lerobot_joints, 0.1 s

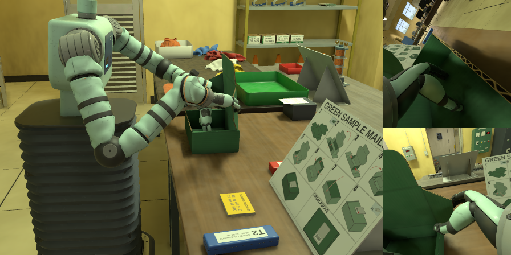R joints 17 26 -6 124 54 -76 89, 499 -154 186, 28 76 -59, 94 -34 0, 46, tips 13 11 105, 18 69 105, 4 70 105. L joints 52 31 -60 91 83 -60 -15, 449 -8 14, 11 -1 -99, -5 100 -1, 70, tips 12 2 105, 17 -80 106, 3 -81 105. Torso joints 254. Base. Camera 297 -1348 564, 6 93 -35, 100 -7 0
{"right_j1.pos": 17.1, "right_j2.pos": 26.4, "right_j3.pos": -5.9, "right_j4.pos": 124.1, "right_j5.pos": 54.1, "right_j6.pos": -76.2, "right_j7.pos": 89.3, "right_grip.pos": 57, "right_thumb_x.pos": 12.8, "right_thumb_y.pos": 10.9, "right_thumb_z.pos": 104.5, "right_index_x.pos": 17.8, "right_index_y.pos": 68.6, "right_index_z.pos": 105.1, "right_middle_x.pos": 3.5, "right_middle_y.pos": 69.7, "right_middle_z.pos": 105.4, "left_j1.pos": 52.2, "left_j2.pos": 30.9, "left_j3.pos": -60.3, "left_j4.pos": 90.8, "left_j5.pos": 82.8, "left_j6.pos": -59.8, "left_j7.pos": -14.6, "left_grip.pos": 86, "left_thumb_x.pos": 11.9, "left_thumb_y.pos": 2.0, "left_thumb_z.pos": 104.9, "left_index_x.pos": 17.2, "left_index_y.pos": -79.9, "left_index_z.pos": 106.0, "left_middle_x.pos": 3.0, "left_middle_y.pos": -80.6, "left_middle_z.pos": 104.9, "t1.pos": 254.3, "forward.pos": 0.0, "left.pos": 0.0, "turn_left.pos": 0.0}

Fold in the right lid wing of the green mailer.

{"right_j1.pos": 14.2, "right_j2.pos": 17.7, "right_j3.pos": -10.4, "right_j4.pos": 130.7, "right_j5.pos": 38.8, "right_j6.pos": -83.7, "right_j7.pos": 99.7, "right_grip.pos": 55, "right_thumb_x.pos": 12.8, "right_thumb_y.pos": 11.4, "right_thumb_z.pos": 104.6, "right_index_x.pos": 17.7, "right_index_y.pos": 66.7, "right_index_z.pos": 105.1, "right_middle_x.pos": 3.5, "right_middle_y.pos": 67.9, "right_middle_z.pos": 105.6, "left_j1.pos": 51.8, "left_j2.pos": 30.4, "left_j3.pos": -60.8, "left_j4.pos": 89.5, "left_j5.pos": 82.3, "left_j6.pos": -59.6, "left_j7.pos": -15.2, "left_grip.pos": 67, "left_thumb_x.pos": 12.9, "left_thumb_y.pos": -9.5, "left_thumb_z.pos": 105.9, "left_index_x.pos": 17.2, "left_index_y.pos": -73.9, "left_index_z.pos": 107.0, "left_middle_x.pos": 3.0, "left_middle_y.pos": -76.6, "left_middle_z.pos": 105.4, "t1.pos": 253.6, "forward.pos": 0.0, "left.pos": 0.0, "turn_left.pos": 0.0}
